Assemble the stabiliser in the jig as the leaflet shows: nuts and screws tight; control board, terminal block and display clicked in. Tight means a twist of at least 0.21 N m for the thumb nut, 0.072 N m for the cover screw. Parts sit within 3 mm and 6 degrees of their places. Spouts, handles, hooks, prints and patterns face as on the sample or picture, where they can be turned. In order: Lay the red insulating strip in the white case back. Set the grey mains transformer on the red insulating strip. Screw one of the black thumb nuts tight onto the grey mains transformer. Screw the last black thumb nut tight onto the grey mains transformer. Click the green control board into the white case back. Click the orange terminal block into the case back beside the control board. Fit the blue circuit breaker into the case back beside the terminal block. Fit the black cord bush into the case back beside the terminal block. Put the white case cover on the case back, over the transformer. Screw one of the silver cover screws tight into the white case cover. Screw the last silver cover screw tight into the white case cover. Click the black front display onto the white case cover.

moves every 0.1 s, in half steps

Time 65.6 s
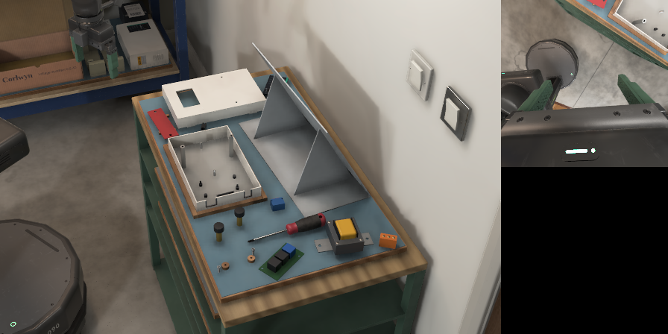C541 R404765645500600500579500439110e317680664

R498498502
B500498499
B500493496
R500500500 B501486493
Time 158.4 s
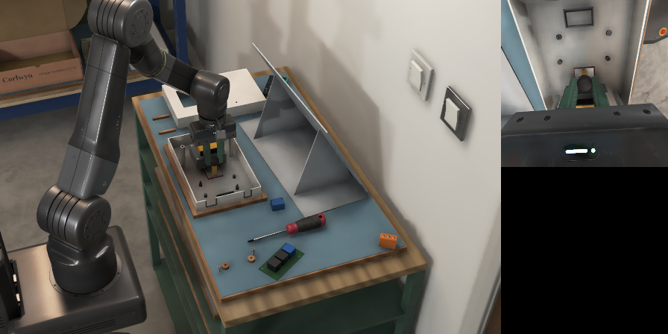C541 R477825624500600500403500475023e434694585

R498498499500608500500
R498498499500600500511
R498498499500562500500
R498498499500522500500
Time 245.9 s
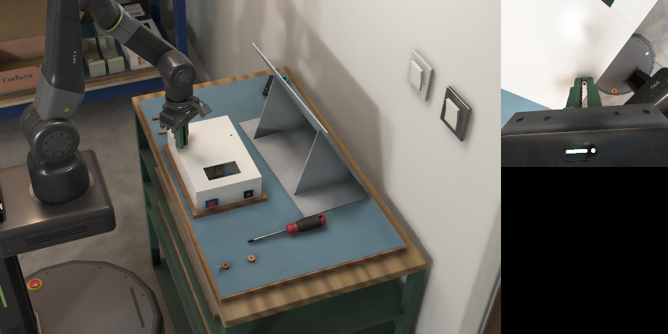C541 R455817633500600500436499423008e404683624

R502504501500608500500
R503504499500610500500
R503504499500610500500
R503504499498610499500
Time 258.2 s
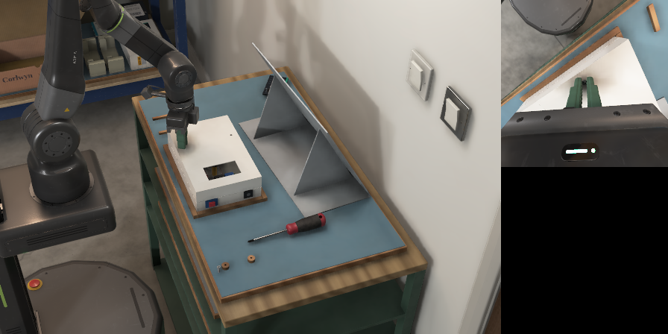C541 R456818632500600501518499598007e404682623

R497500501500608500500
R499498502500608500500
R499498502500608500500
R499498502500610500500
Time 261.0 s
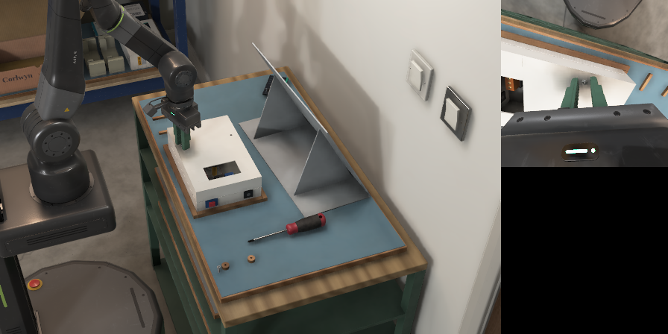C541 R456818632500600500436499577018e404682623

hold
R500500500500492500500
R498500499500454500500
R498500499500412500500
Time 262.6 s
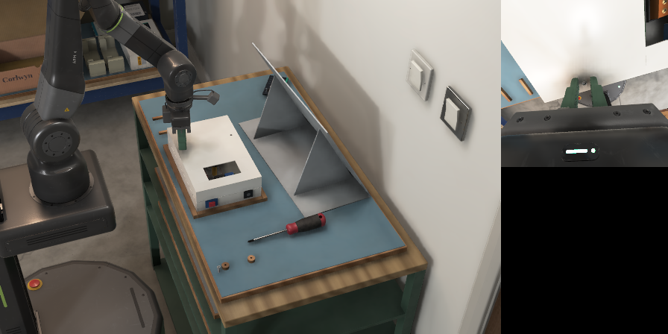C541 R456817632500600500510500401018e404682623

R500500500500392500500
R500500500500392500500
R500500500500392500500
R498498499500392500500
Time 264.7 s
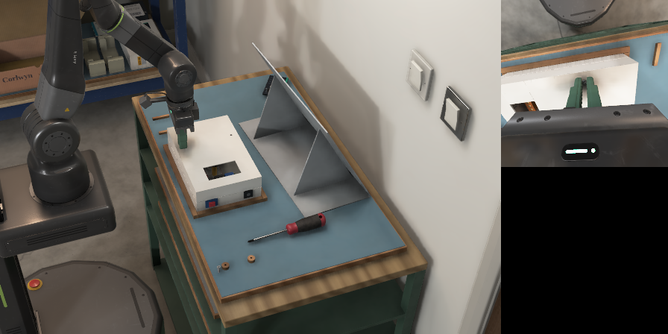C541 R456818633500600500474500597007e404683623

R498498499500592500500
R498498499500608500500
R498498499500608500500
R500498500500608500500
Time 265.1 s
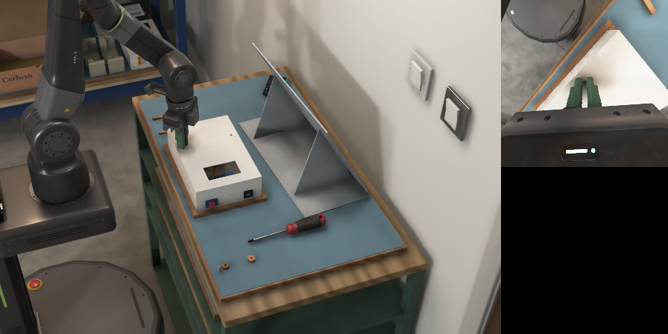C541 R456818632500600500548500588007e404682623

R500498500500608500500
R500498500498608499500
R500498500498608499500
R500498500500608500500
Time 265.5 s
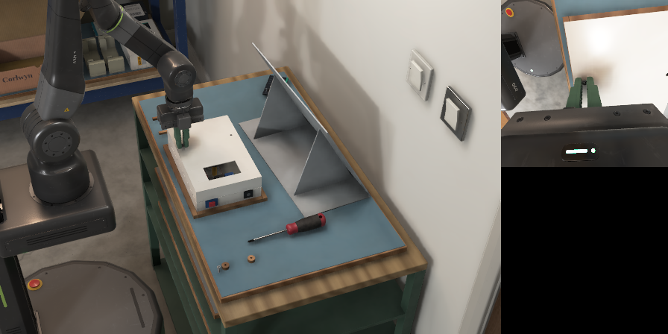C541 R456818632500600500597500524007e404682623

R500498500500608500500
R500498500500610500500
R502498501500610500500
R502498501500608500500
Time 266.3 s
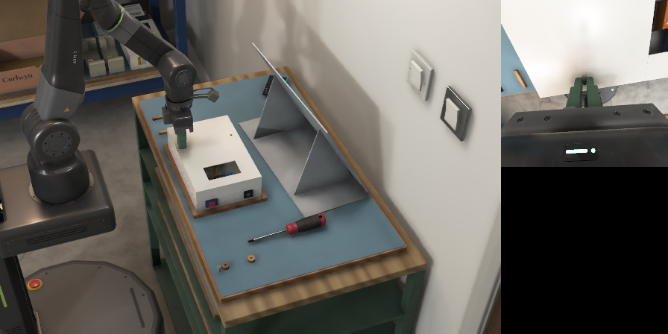C541 R455818632499600500514500401007e404683624

R503498499499608497500
R503498499501608498500
R501498498500610500500
R501498498498610499500
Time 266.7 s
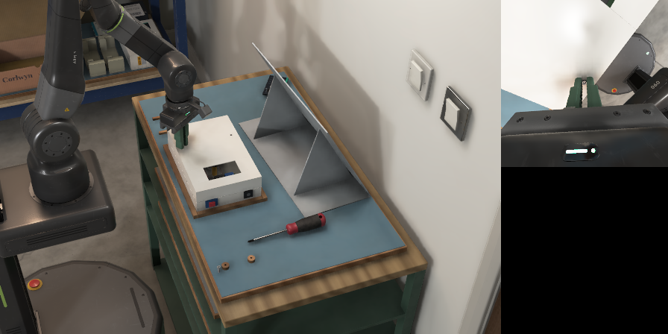C541 R455818633499600500444500417007e405683623

R501498498498608499500
R501498498498608499500
R501498498500608500500
R501498498500608500500
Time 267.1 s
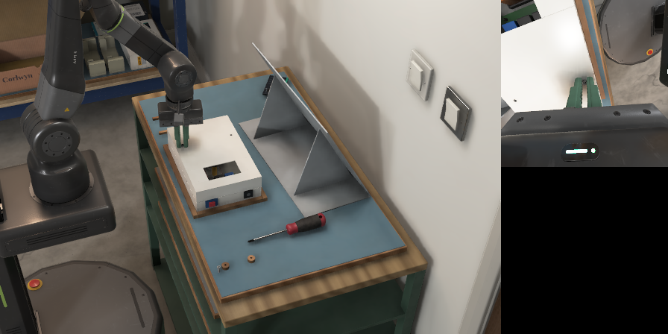C541 R456818633499600500400499496007e405683623

R501498498498608499500
R499498497498608499500
R499498497500602500511
R499498497500562500500
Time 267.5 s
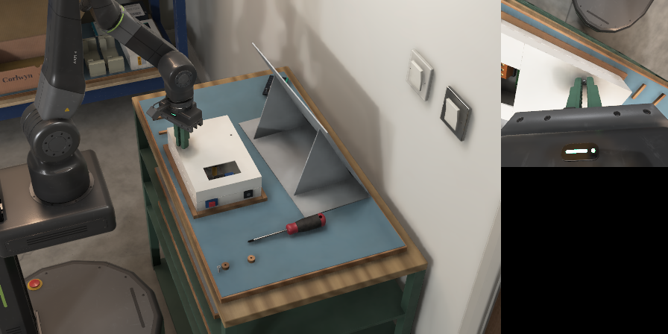C541 R456818633500600500423499563007e405683623

R498498499498520499500
hold
hold
hold
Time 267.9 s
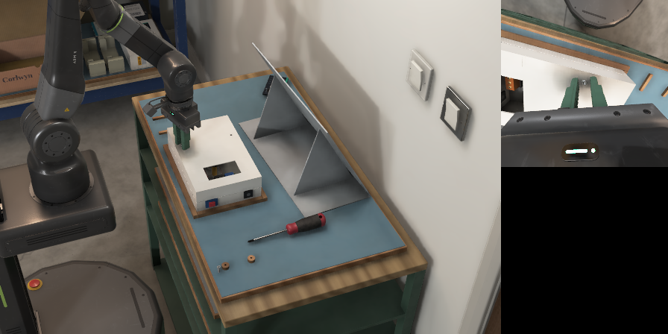C541 R456818633500600500435500576018e404682623

R500500500500492500500
R500500500500454500500
R498500499500414500500
R498500499500396500500
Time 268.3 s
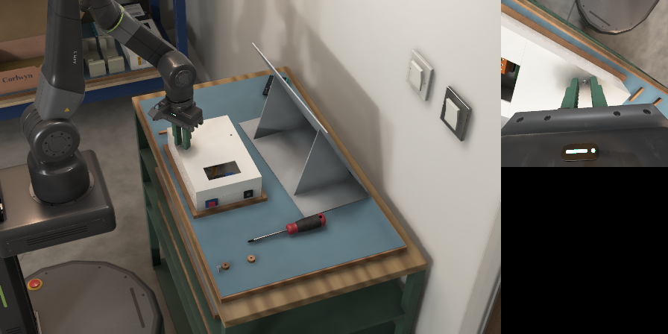C541 R456818633500600500413500550018e404683623

R500500500500392500500
R500500500500392500500
R498498499500392500500
R498498499500392500500
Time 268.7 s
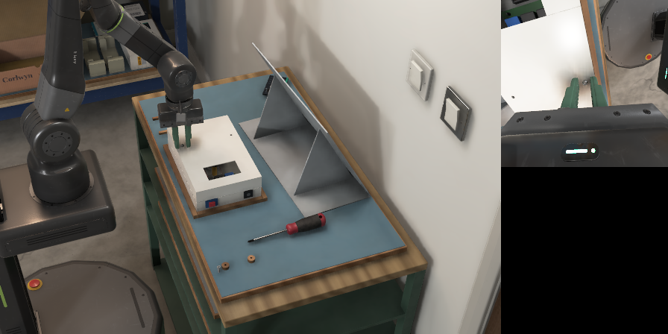C541 R456818632500600500405500470018e404682623

R498500499500392500500
R500500500499390502500
R500500500499390502500
R500500500500392500500
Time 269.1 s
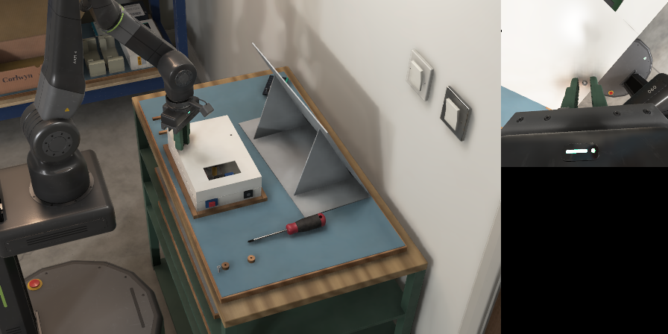C541 R456818633500600499450499414018e405683624

R498498499500392500500
R498498499500392500500
R500500500500392500500
R500500500500392500500
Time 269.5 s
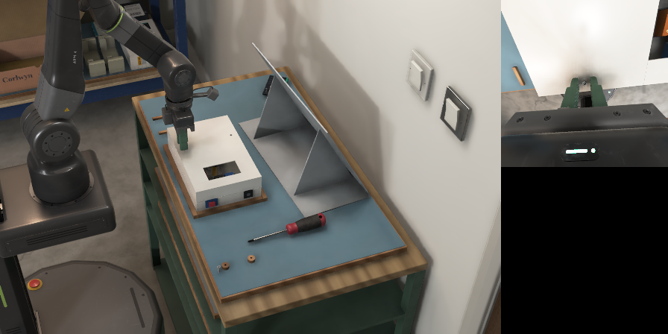C541 R456818632500600500540500408018e404683623

R498500499500392500500
R498498499500392500500
R500498500500392500482
R500500500500392500500
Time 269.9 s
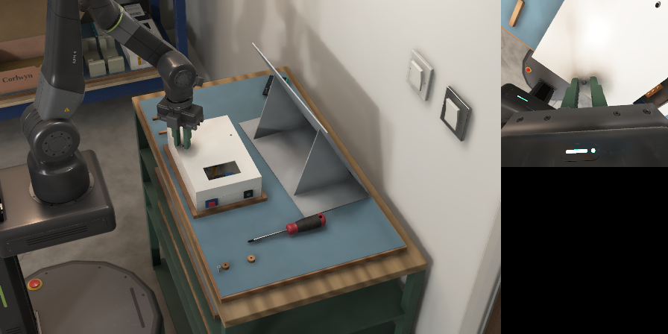C541 R456818632501600500595500468018e404682623

R498500499500400500500
R498500499500438500500
hold
hold
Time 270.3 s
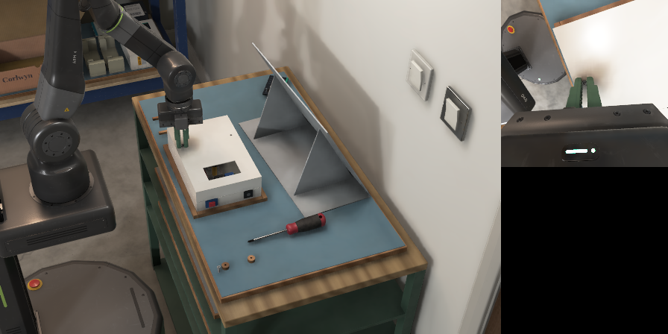C541 R456818632500600500599500515007e404682623

R500500500500500500500
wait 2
R500500500500546500500
R500500500500592500500
R500498500500606500500
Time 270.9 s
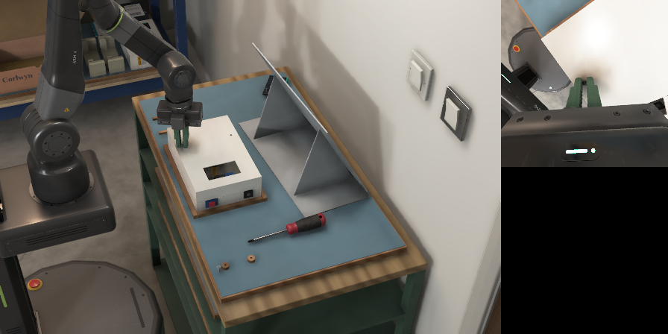C541 R456818632500600500598500481007e404682623

R500498500500608500500
R500498500500608500500
R500500500500608500500
R500500500500608500500
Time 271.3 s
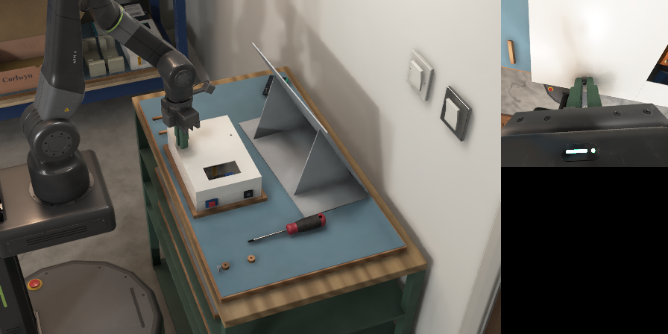C541 R456818632500600500552500415007e404682623

R500500500500610500500
R500500500500608500500
R500500500500608500500
R500500500500608500500
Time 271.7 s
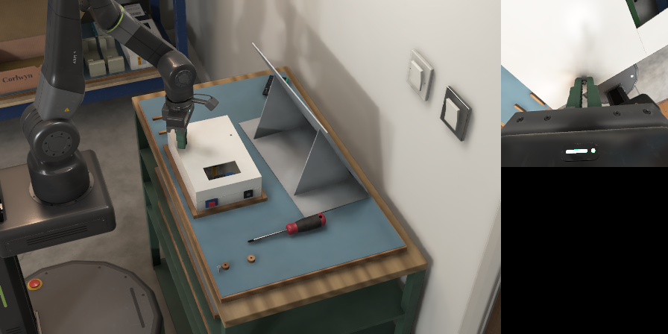C541 R456818632500600500472500404007e404683624

R500500500500608500500
R500500500500608500500
R500500500500608500500
R500500500500610500500
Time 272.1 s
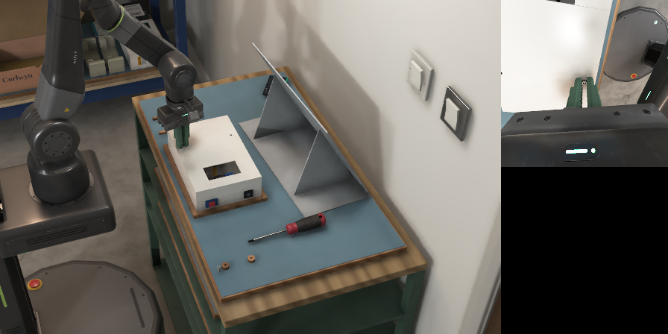C541 R456818633499600500410499456007e405683623

R500500500498610499500
R500500500498610499500
R500500500501610498500
R500500500501610498500
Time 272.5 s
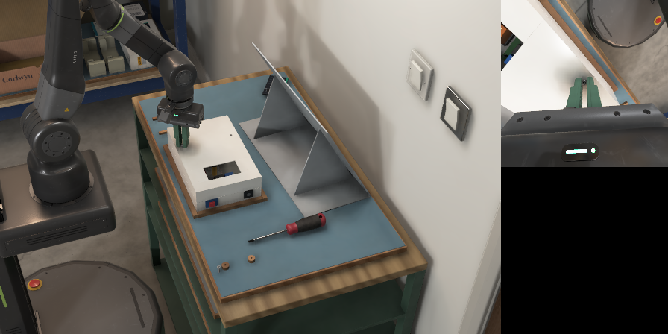C541 R456818633500600500407500537007e404683623

R499500497500602500500
R499500497500562500500
R500500500500522500500
hold
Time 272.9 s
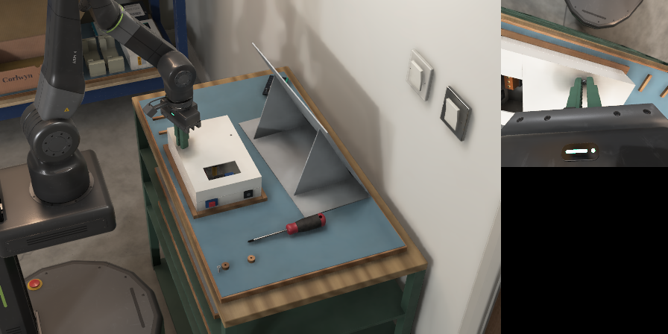C541 R456818633500600501435500576007e404682623

hold
R500500500500502500510
R500500500500502500509
hold
hold
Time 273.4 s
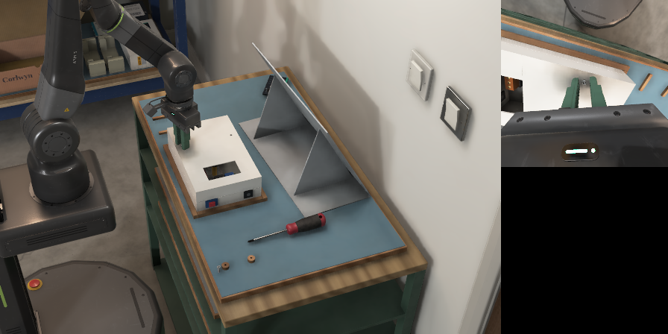C541 R456818633500600500435499576017e404683623

R499498497
R499478494500498500500
R501460488500492500506
R510458461500476500500
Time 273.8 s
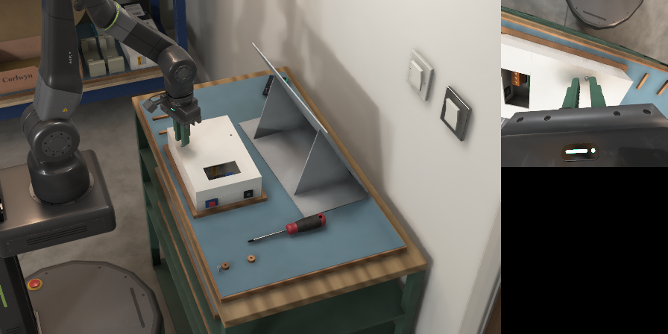C541 R456812630500600500431500573019e400681621

R520466429500456500500
R525480408500442500500
R525494401498438499500
R528500397498436499500
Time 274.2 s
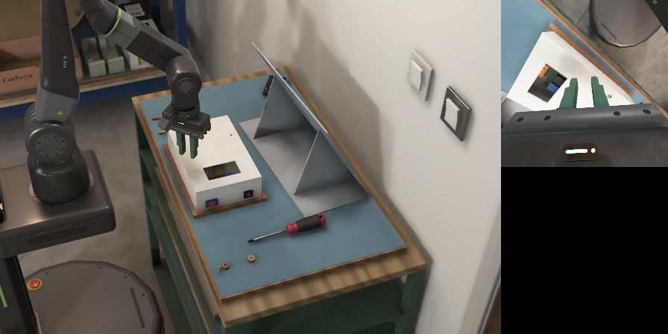C541 R462808610500600501407500537022e400681614

R529500398500434500500
R528500397499434502500
R529500396498434499500
R529502396498434499500
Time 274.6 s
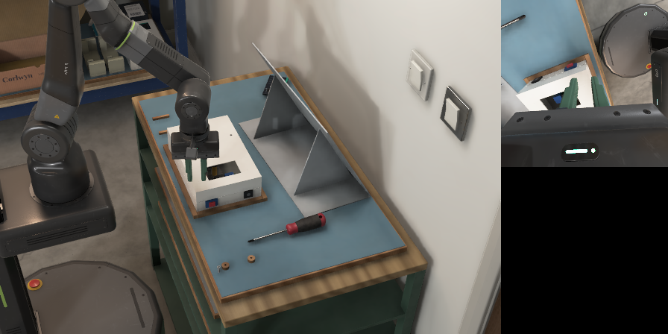C541 R468808590500600501400500494022e407682608

R528500397498434499500
R528500397498434499500
R528500397497436501500
R528500397497436501500
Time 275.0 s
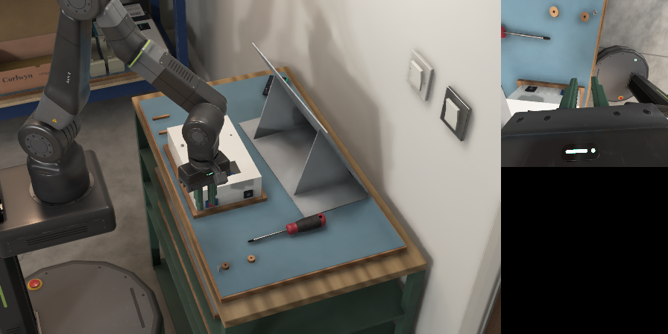C541 R474808567500600500416500446022e416686599

R528502397498434499500
R528506400498436499500
R526514411500442500500
R516536438500458500500
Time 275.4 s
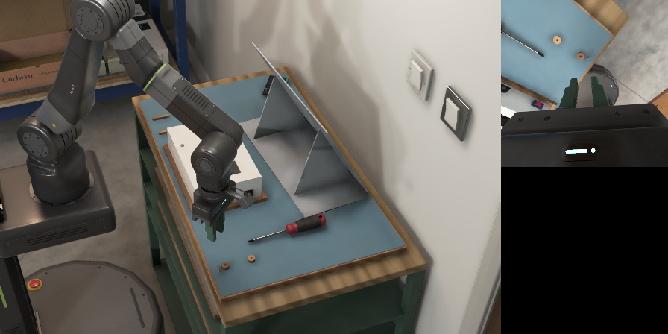C541 R481811543500600501453501412022e425691588

R508558467498478499500
R502566490498490499500
R498562499
R499542502
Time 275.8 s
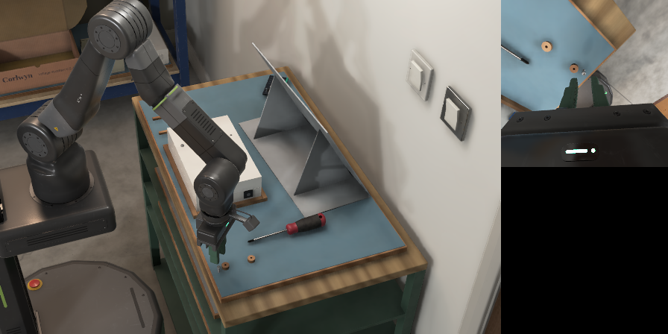C541 R481824540500600501460500408022e433698582

R499522502
R499510502
R499504502
hold
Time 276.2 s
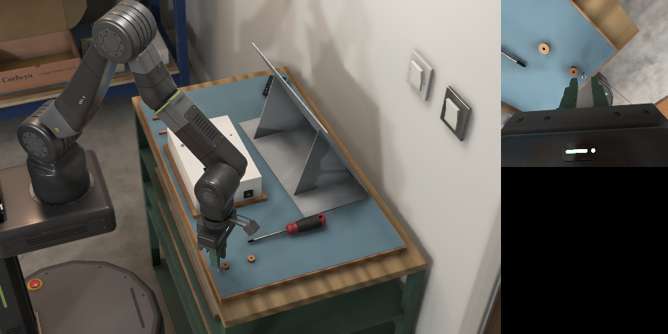C541 R482827540500600500460500409022e435699581

hold
hold
hold
R496498502
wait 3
R499514502
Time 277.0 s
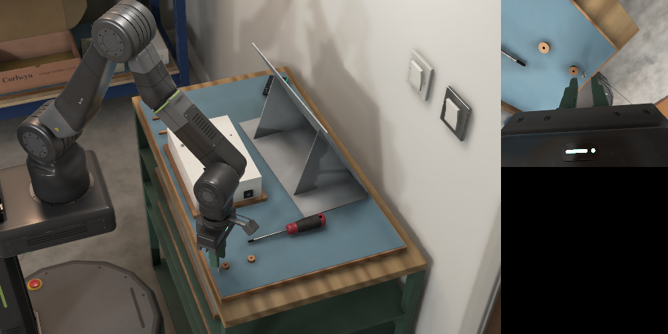C541 R481827540500600500460500409022e435699581

R501530503497500501500
R502530501
R499520502500500500500
hold
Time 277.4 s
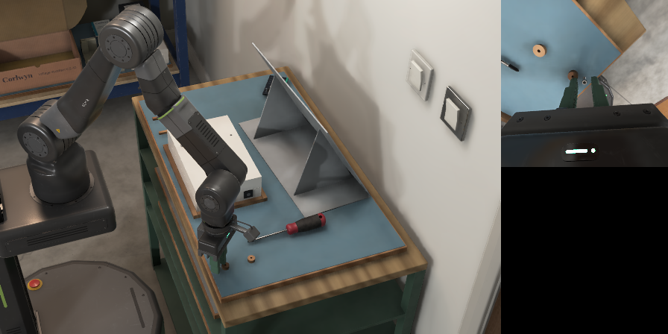C541 R482833541499600499459499409022e439702580

R499500502
R499498502500500500495
hold
R500498500498500499495
hold
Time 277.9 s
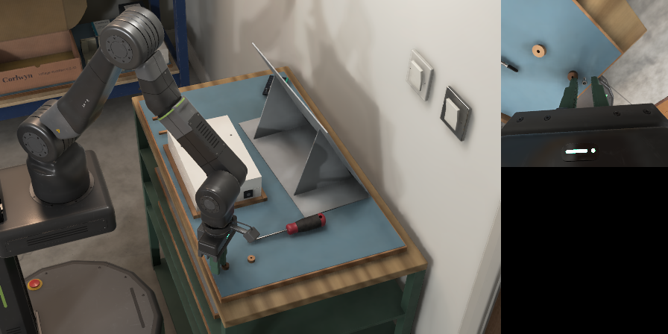C541 R482833540500600499459499409022e439702580

R497498501500500500500
R497500501500500500495
hold
R498498503500500500497
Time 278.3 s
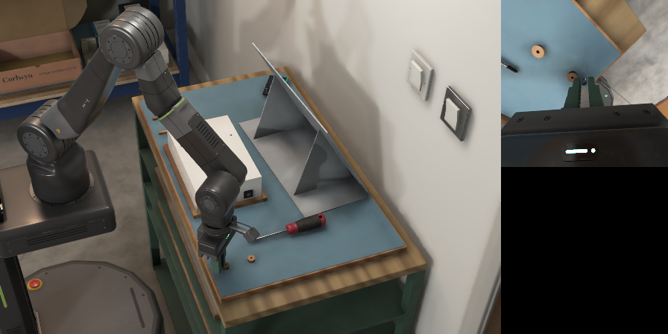C541 R482834540500600499459499409012e439702580

hold
R499498502500500500497
hold
hold
hold
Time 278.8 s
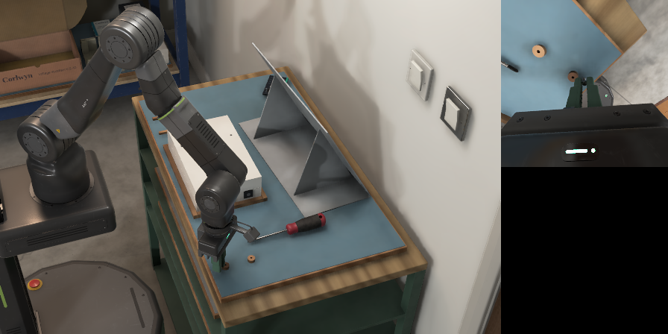C541 R482834541500600499459499409007e439702580

hold
R497478501
R497454501
R499426502
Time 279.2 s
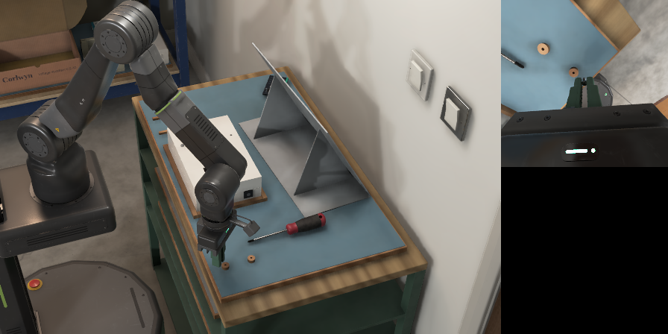C541 R482827541500600499459499409007e436700581

R499408504500496500500
R499404519500484500500
R500412539500466500500
R504442568502440501500
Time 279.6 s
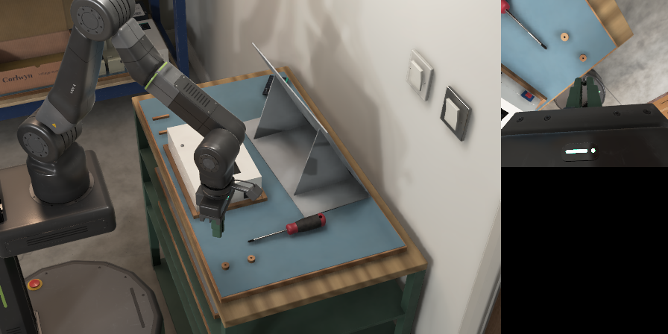C541 R482809545500600499472499404007e425691589

R504476593502420501500
R505494601500412500500
R504498603500410500500
R504500603502410501500
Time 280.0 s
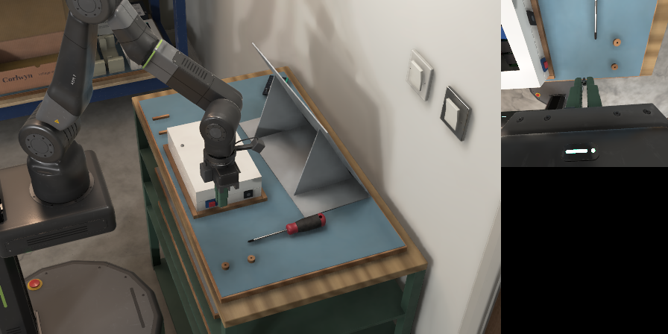C541 R483806566500600499536499407007e420687599

R504498603502410501500
R504498603502410501500
R504498603503410499500
R505500601503410499500
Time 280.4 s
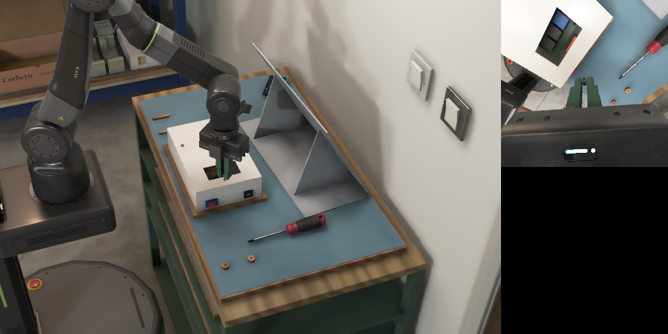C541 R485806592499600500592500460007e418686608

R504500600502408501500
R504500603500408500500
R504498603501410498500
R505498601503410499500
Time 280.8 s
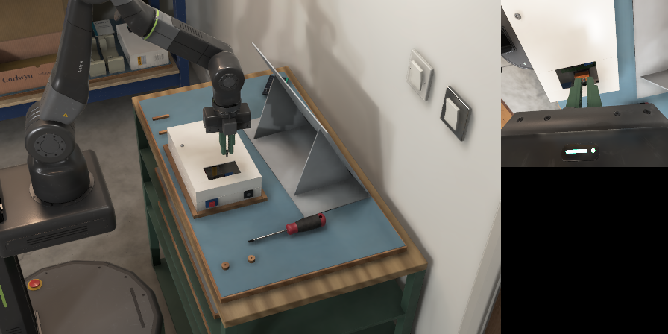C541 R486806615500600499596501529007e416686616

R505498601502410501500
R505500601502410501500
R505500598503412499500
R503502587503422499500
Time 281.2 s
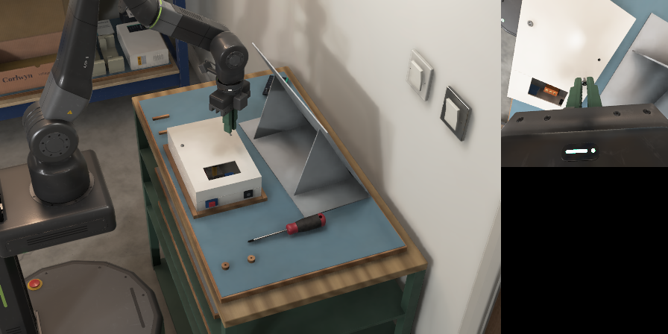C541 R487806637500600499555501583007e417687625

R503508570502436501500
R503512538500464500500
R499516512501490498500
R497512498
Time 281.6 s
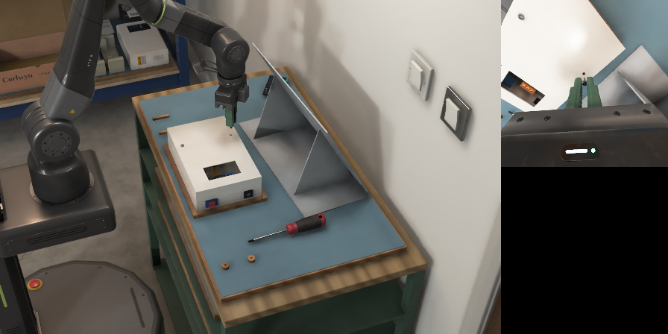C541 R488809644500600499535501594007e420689630

R498506496
hold
hold
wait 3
R499498497
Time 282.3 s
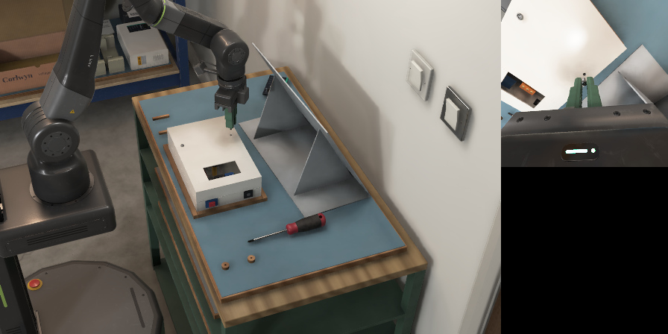C541 R488809644500600500535500594007e420689630

hold
hold
hold
R497512501
R497524501
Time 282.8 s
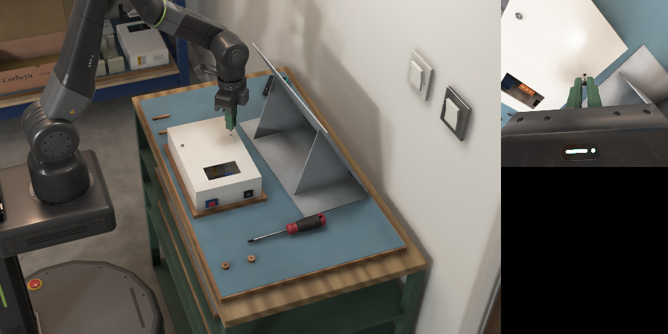C541 R488811644500600500535500594007e421689630

R497522501
R498514499
R498510499
R498510499
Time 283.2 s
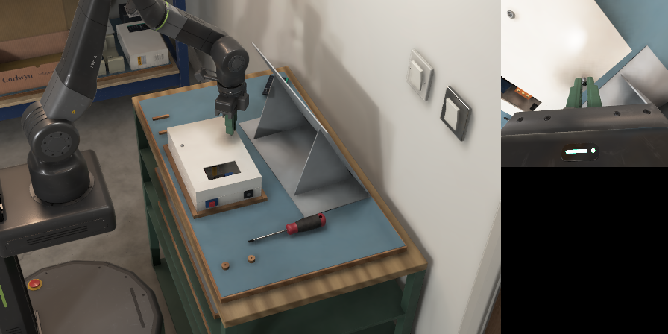C541 R488815644500600500535500594007e423691631

hold
hold
hold
R498504499
R498508499
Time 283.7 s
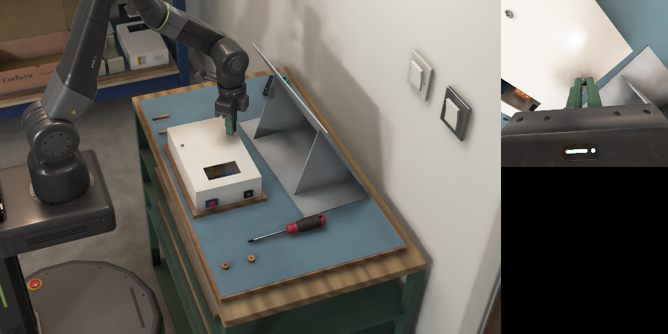C541 R488816644500600500535500594007e424691631

R498510499
R498510499502506501500
R498506499500542500500
R498502499500582500500
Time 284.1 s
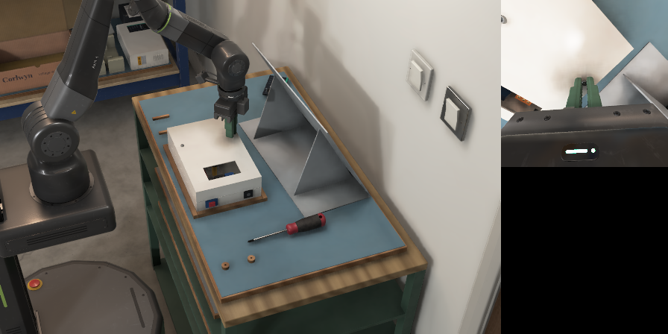C541 R488817644500600500548500588007e425692632

R498502499500598500500
R498502499500602500500
R498502499500602500500
R498502499500602500500
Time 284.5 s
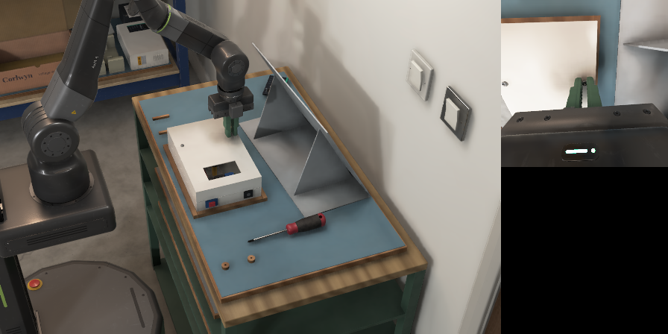C541 R488817644500600501595500531007e425692632

R498502499500602500500
R498502499500602500500
R498502499500602500500
R498502499500602500500
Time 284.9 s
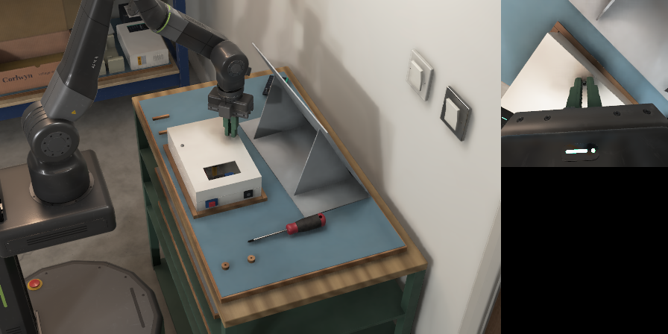C541 R488817644500600501593500464007e425692632

R498502499500602500500
R498502499500602500500
R498502499500602500500
R498502499500602500500
